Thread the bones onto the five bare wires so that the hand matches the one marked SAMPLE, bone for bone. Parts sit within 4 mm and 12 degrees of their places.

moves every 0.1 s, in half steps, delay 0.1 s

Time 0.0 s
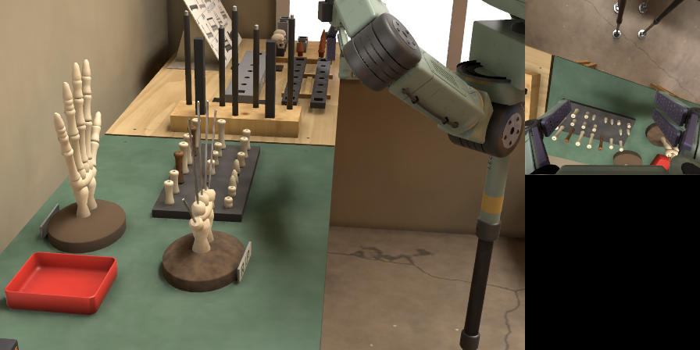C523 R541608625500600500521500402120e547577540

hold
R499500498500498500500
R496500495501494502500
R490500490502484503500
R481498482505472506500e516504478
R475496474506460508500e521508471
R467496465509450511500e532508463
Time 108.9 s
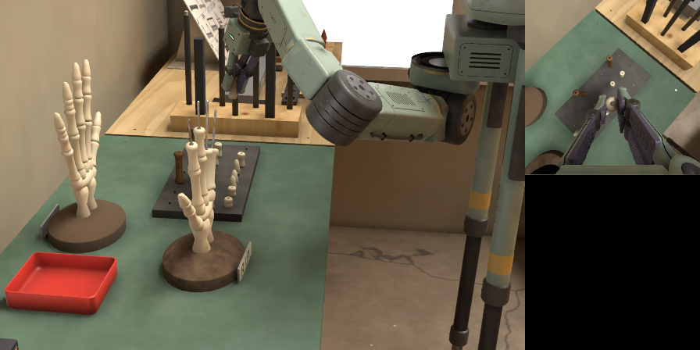C523 R486616631472591532581504559015e533599537

R483452407496520498500
R482454405494518499500
R483456404494518499500e536482482
R484460406493518498500e548462483
R485460403494518499500e546460487
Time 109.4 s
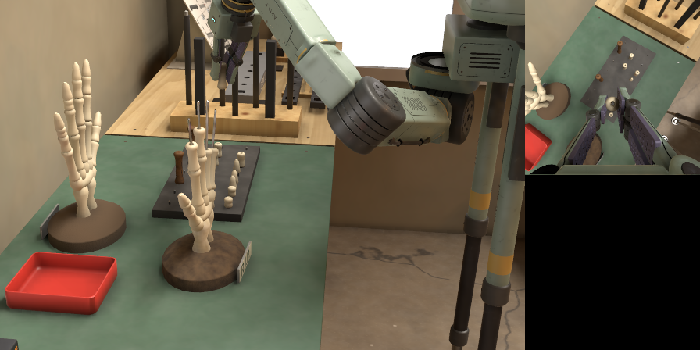C523 R481603606479592533590505543015e541600531

R485462403494518499500e532470493
R484462401494516499500e532468495
R485466400496514501500e524472499
R488468400496514501500e516480500
R490476409496512498500e518474504
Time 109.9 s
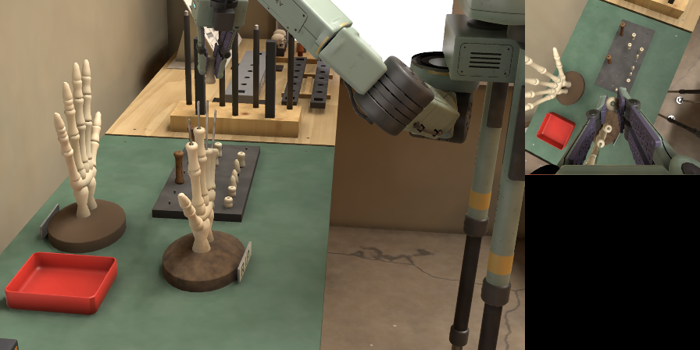C523 R477593580485593533596506528015e551591528

R493482417496510498500e518472504
R498490433
R502498450498502501500
R502502473
R500502490
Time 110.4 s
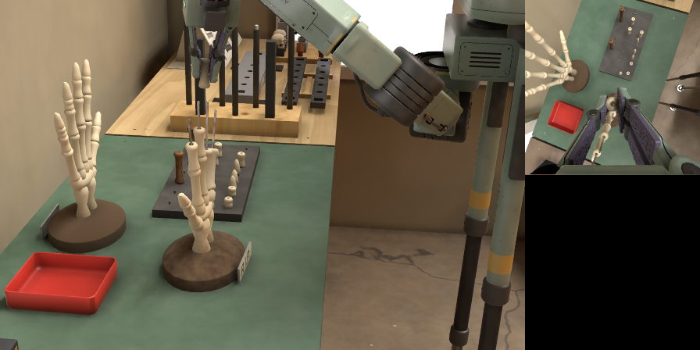C523 R476590562487594532597506522015e555587528

hold
hold
R505498486500498500500
R511498471
R511502471
R507508479
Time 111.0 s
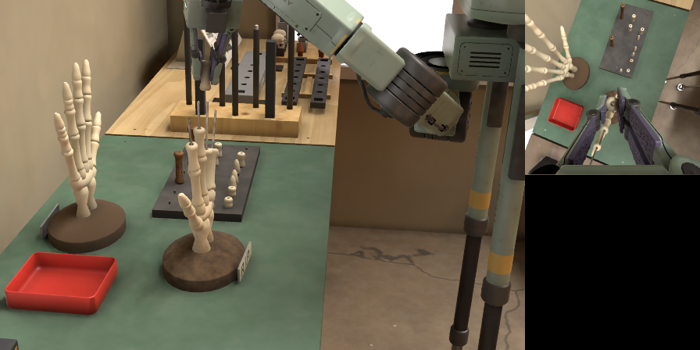C523 R477590558487594532597506522015e556588528

R501512489498500501500e512500496
R501514494e518494496
R500514497e518494496
R499518498e512498496
R499530496e511510491
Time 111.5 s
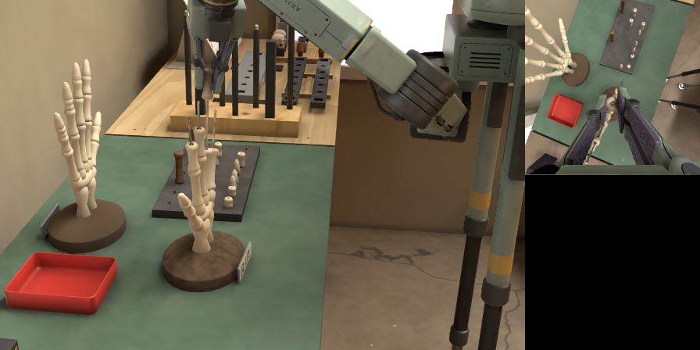C523 R478593555486594531597507523015e560588526

R499544493e512524486
R497562490e512536480
R497570490
R497566490
R498550494e515516490
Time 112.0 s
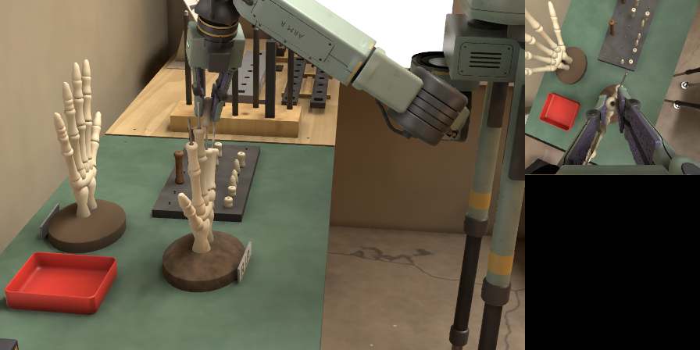C523 R478604553486594531597507523015e563594522

R499532496e518496496
R499514498e513488500
Re506492501
R498502501
hold
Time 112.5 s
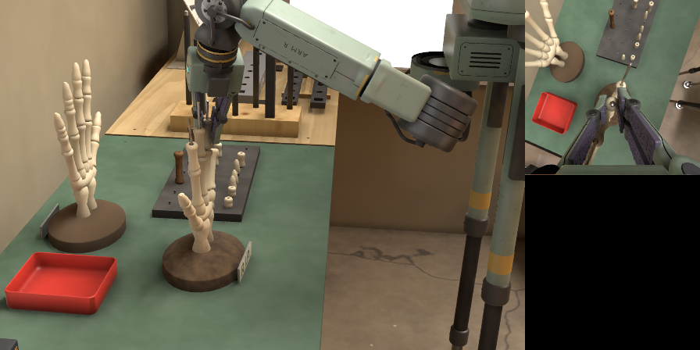C523 R478613552486594532597507522015e566595521

hold
R498500501500500500510
R498500501500500500509
hold
hold
R502498499
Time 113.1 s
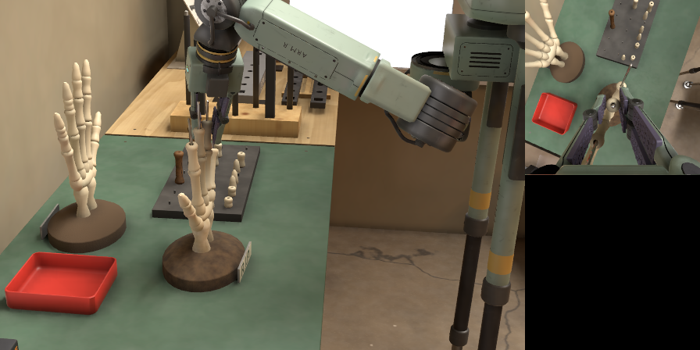C523 R477614552486594532597507522024e566595521

R501484502
R501464504
R502442509
R502428516
R502432532
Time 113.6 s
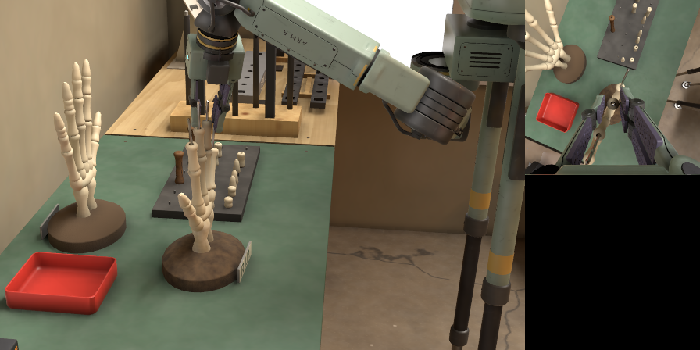C523 R478606553486594532597507523024e565592523

R501448553
R498484575502498499500
R496516595504496499504e492494506
R495536601504496499500
R496540602504496499500
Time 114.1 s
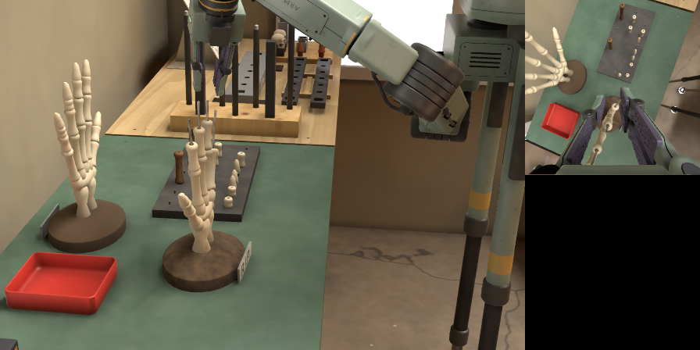C523 R478598569486594532597506524024e561585527

R496542599507496499500
R496544599507494499500e470522501
R498548601507494499500e458532502
R496550599507494499500e459528506
R495552598506494501500
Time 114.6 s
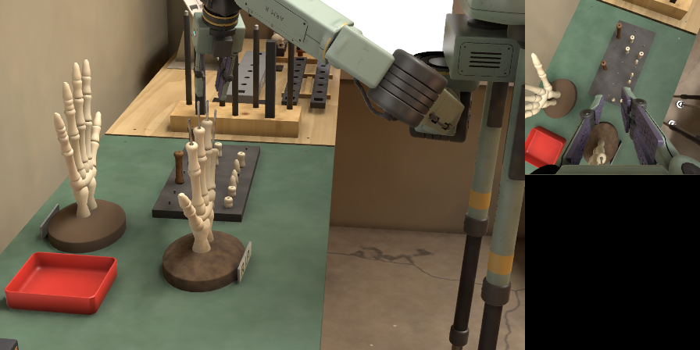C523 R477609596485592535596504529028e554589528

R494552593506494501500
R497556594507496499500
R496558589507494499500
R497562586506494501500
R497566584506494501500
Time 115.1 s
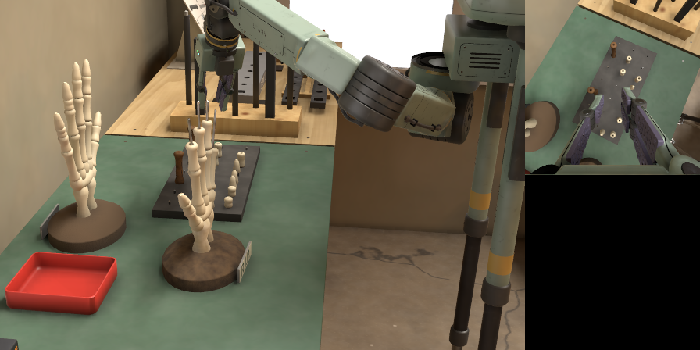C523 R476622619484591539594502533028e544591532

R497572581506496501500
R496576572506496501500
R497578561506496501500
R499576547504496502500
R499566528
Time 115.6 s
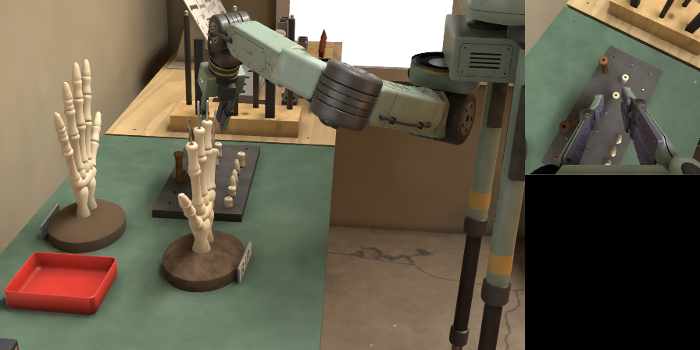C523 R475643641483589542592500538028e533595539

R498552514
R498530504
hold
hold
hold
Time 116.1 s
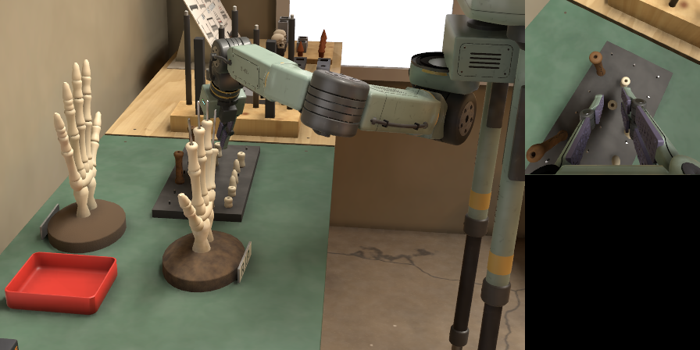C523 R475654646481588543592500539028e530598540

R500518497502500499500
R500536497
R502544499
R502540499
R500526500
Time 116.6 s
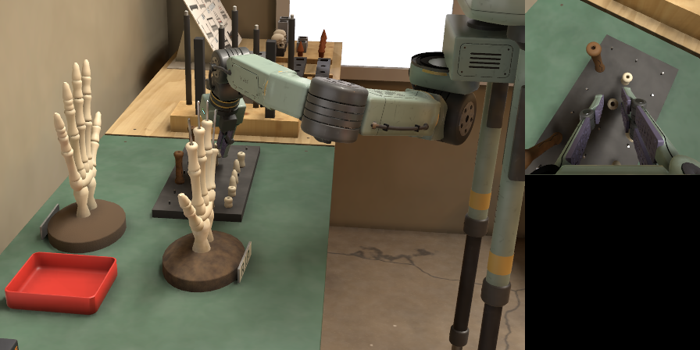C523 R475660645482588544592500539028e530601539

R500514500
hold
hold
hold
R499500498500500500480
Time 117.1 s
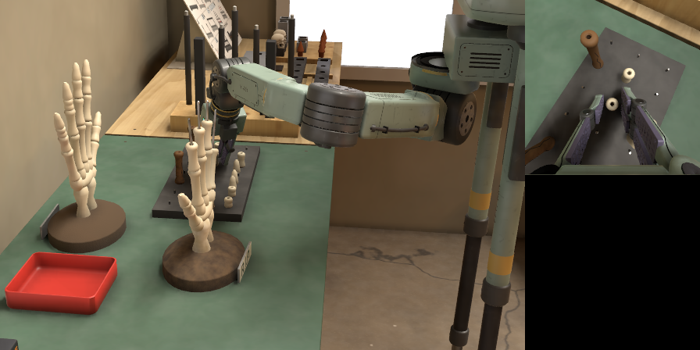C523 R475664645482588544592500539028e529603539

hold
R500500500
hold
hold
hold
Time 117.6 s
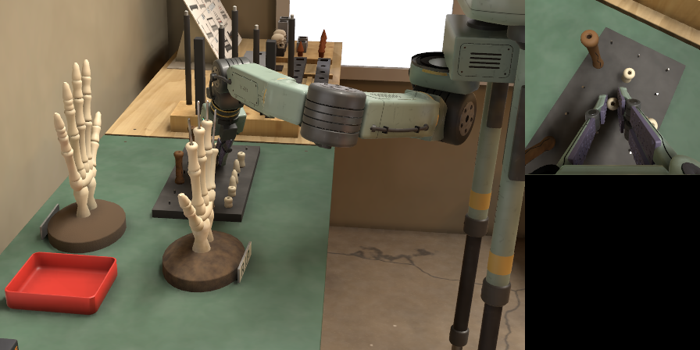C523 R475664645482588544592500539016e529603539

R500492500
R500476500
R499456496
R500438490497500500500
R500426477493502501500
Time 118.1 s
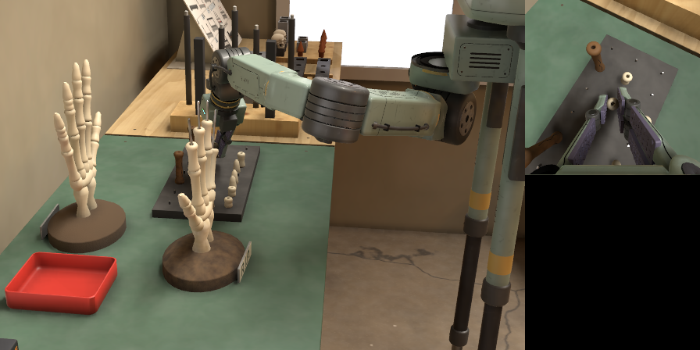C523 R475657645482588543592500539016e530601539

R500416462490504500500
R501410446487506500500
R501410433486506501500e525484486
R502418425484506502500e523492484
R501426420483506501500
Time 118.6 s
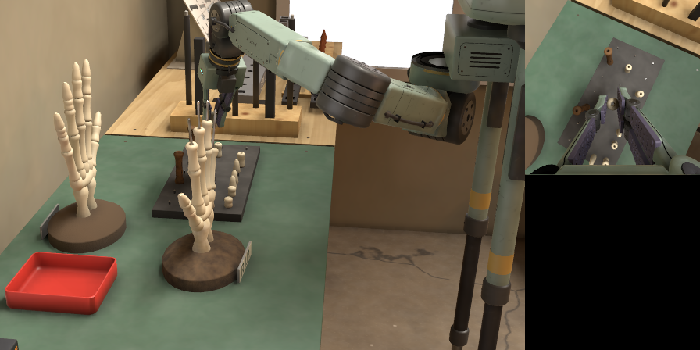C523 R475634632482592535594505535016e536592537

R502428415483506501500e524488489
R502432412483506501500e519500488
R501438408483506501500e524492489
R503440404483506501500e531480491
R506442401483504501500
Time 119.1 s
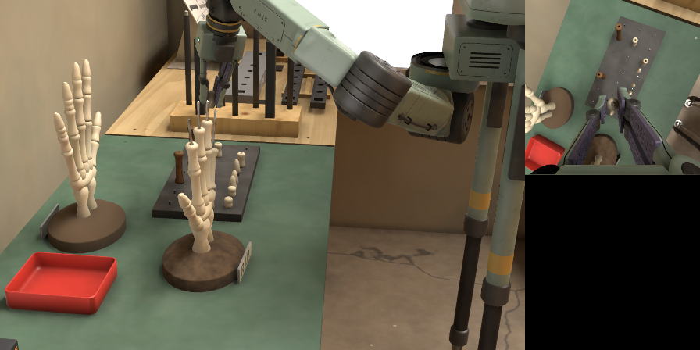C523 R476617611482596524595511529016e543590533

R506448401483504501500
R506454401484504502500
R510464409486504501500
R511476417490504500500e544482488
R513490436
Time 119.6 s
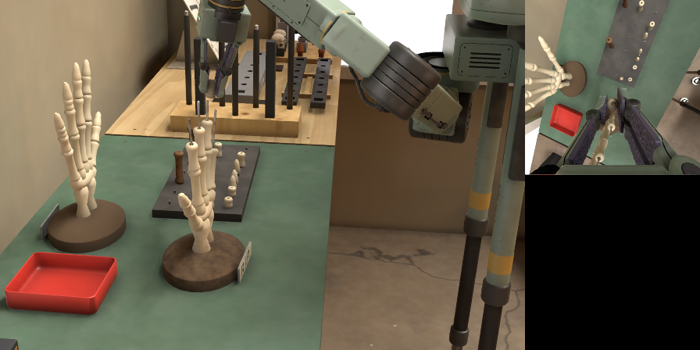C523 R478604585481598511596516523015e553586530

R511498459497500500500
R504500482
hold
hold
hold
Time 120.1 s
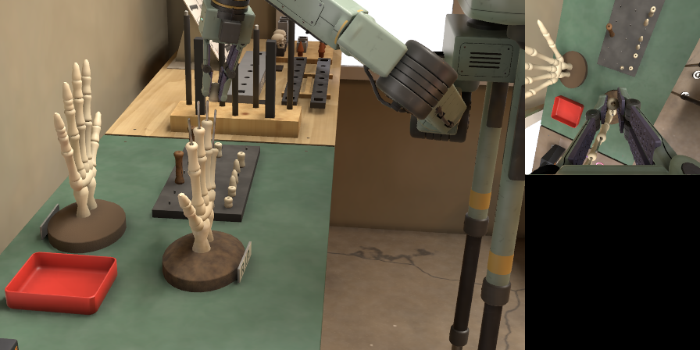C523 R480602576482598509596516522015e559584528

R506496488
R510494477498500501500
R509496475
R505502481
R500508487
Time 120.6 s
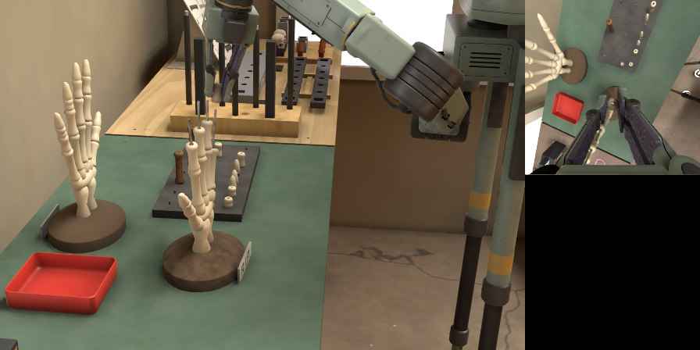C523 R481602571481598508596517522016e561585527

R498512491
R499516493
R499518493
R497526490
R497534487
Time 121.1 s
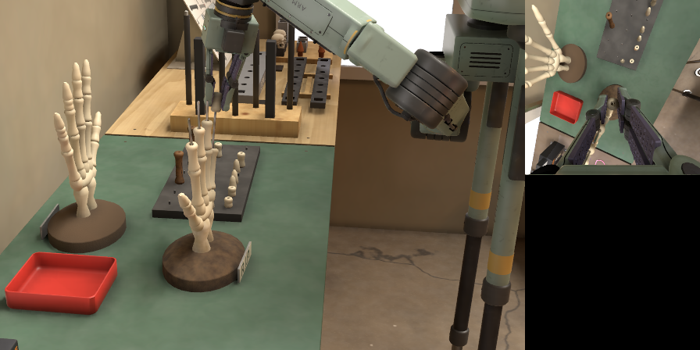C523 R481605569481598508596517522015e562587525

R496544482
R497550480
R498546481
R498538484
R498524491
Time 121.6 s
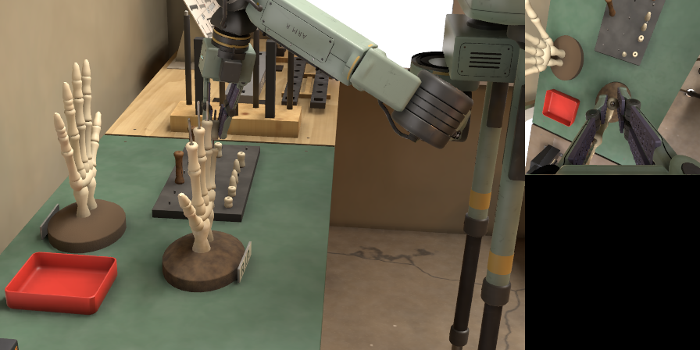C523 R480616565481598508596517522015e565594522

R499514496
hold
hold
hold
R500500500500500500510
R500500500500500500507
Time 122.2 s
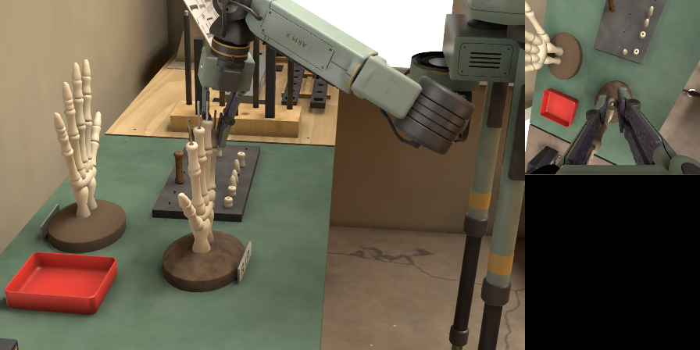C523 R480620563481598508596517522015e565596521

hold
hold
R501490504
R503474510
R505454519
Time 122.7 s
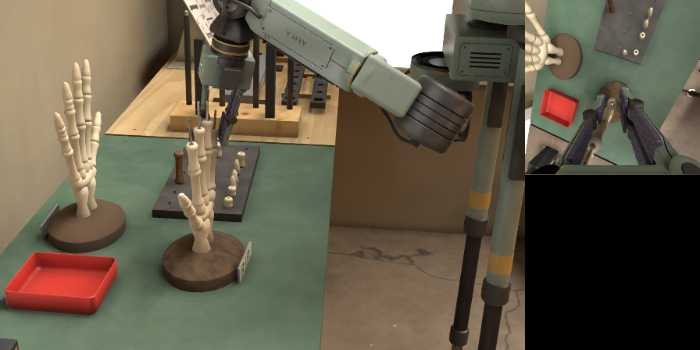C523 R480619563481598508596517522023e565596521

R505438526
R508438542
R509458564503498500500
R510486584507498499505
R511514595510496500500
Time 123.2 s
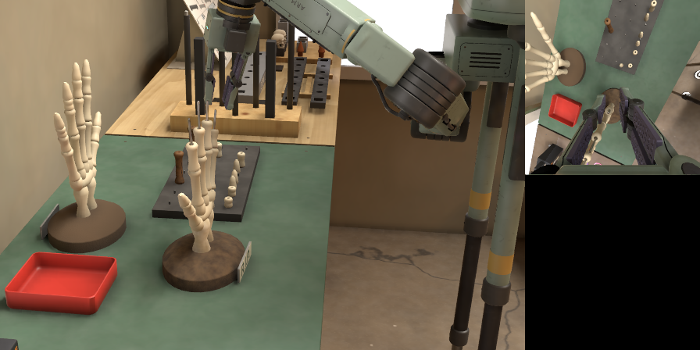C523 R482605573481598509596517523023e562587526

R511534601513496497500
R512544603516496498500
R511548601516494498500
R512550600517494499500
R511552598519494498500e472514507
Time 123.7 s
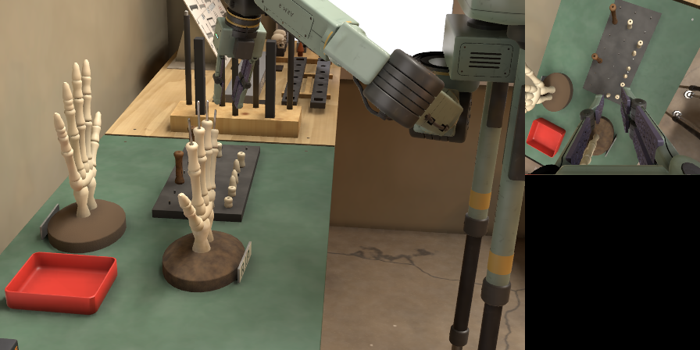C523 R485615603482596520595512529028e554588528

R510554594519494498500
R511560595519494498500
R510562591519496498500
R508568588517496499500
R508574585517494499500
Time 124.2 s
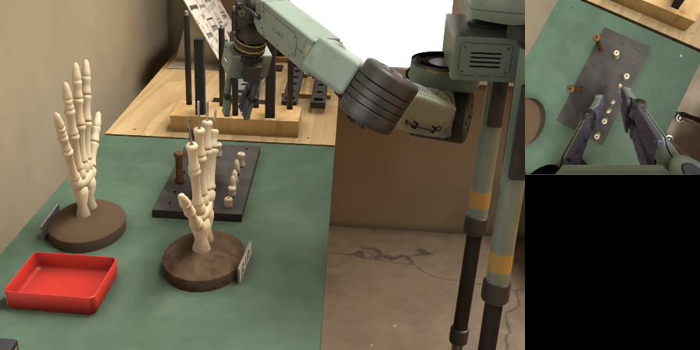C523 R488629625482593532594506535028e546592531

R507578573516494500500
R506576556513496500500
R506570541510498500500
R503558523507500499500
R500542510
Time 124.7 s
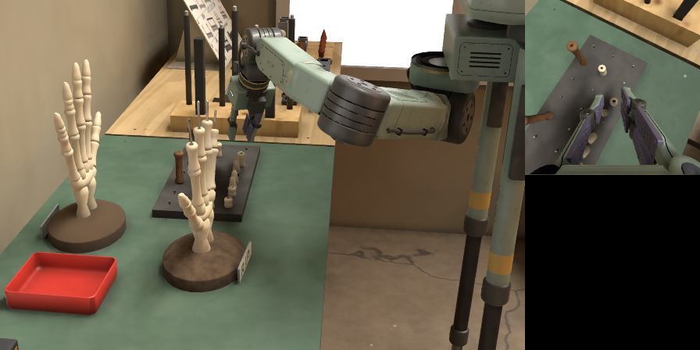C523 R490648643481589542592501539028e537599534

hold
hold
R502500499
hold
R500510500
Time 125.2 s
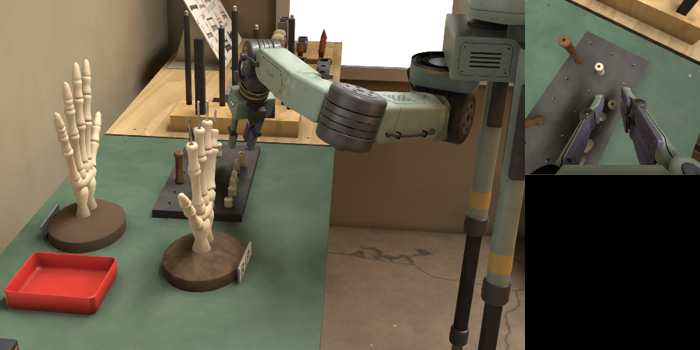C523 R490654644482588543592500539028e536602534

R500526500
R502538499
R502542499
R500534500
R500520500
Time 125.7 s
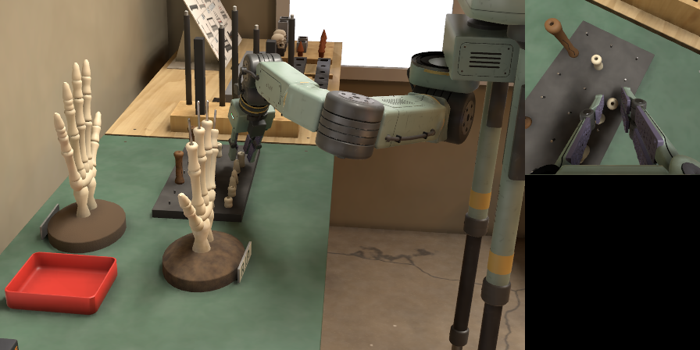C523 R490662644482588544592500539028e535605533

R500508500
hold
hold
R500500500500498500481
hold
R500500500500500500500
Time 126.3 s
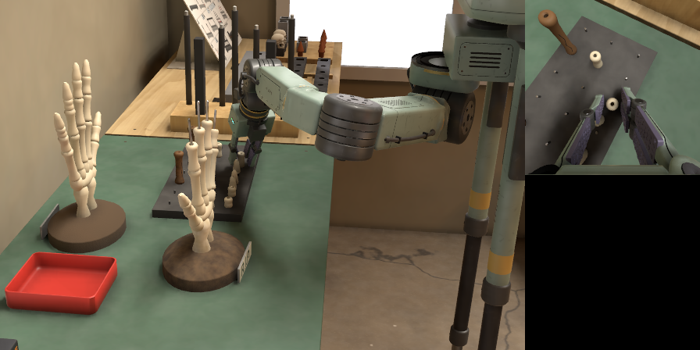C523 R490663644481588543592500540028e535606533

hold
hold
hold
hold
hold
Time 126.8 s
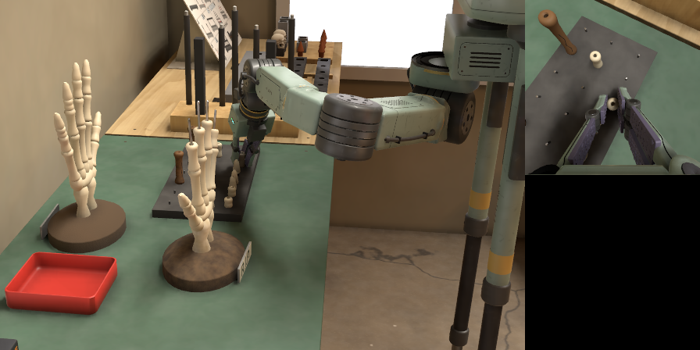C523 R490663644481588543592500539016e535606533

R500498500
R500486500
R499470498
R498450494
R496434485
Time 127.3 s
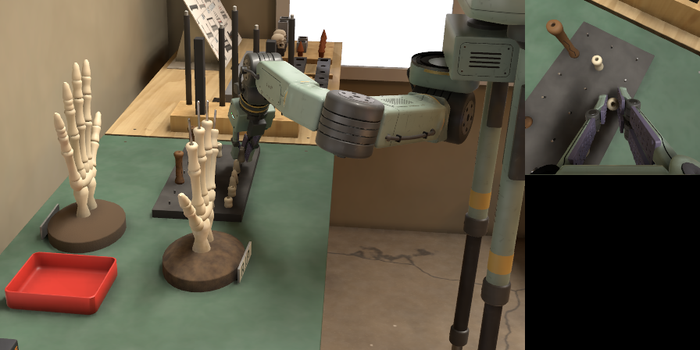C523 R490659644481588543592500539016e535604533

R491420472502498499500
R488414459504498499500
R482414445504496499500
R479416435506496498500
R479422430506496498500
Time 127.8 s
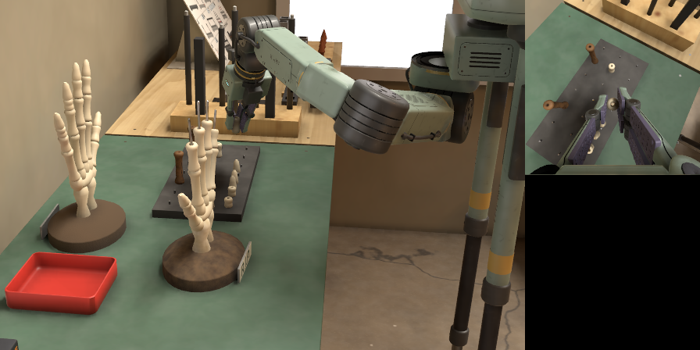C523 R487637633481587545591499542016e543600530

R478428426506496498500
R477430419504496499500
R477436419503496498500
R475436413505494496500
R476440414506496498500
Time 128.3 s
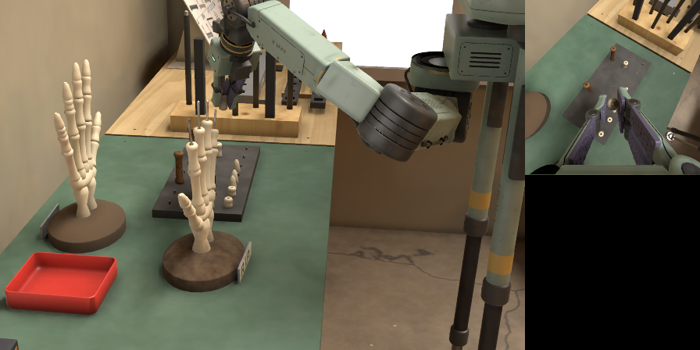C523 R482620615480585549590495544016e552600524

R477444412506496498500
R477446412506494498500
R477448409504494499500
R477452409504494499500
R477452406504494499500
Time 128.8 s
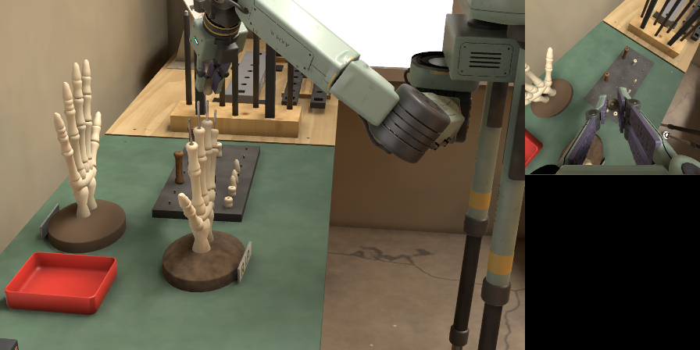C523 R476604591480582553587491548016e557600523

R479454405506496498500
R480458404506496498500
R481464401503494498500
R482466400503494498500
R485470400504496499500
